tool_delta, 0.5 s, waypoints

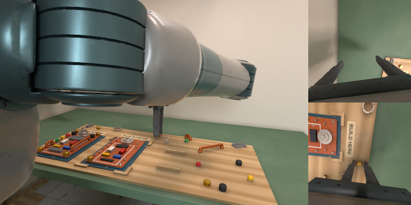R 24 300 825, 0 100 0, 33 0 95, 35. L -475 216 1013, 0 100 0, 100 0 -5, 128. Base. Camera 328, 1 20 98, 100 -3 0

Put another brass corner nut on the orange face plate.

R499499505500500500465
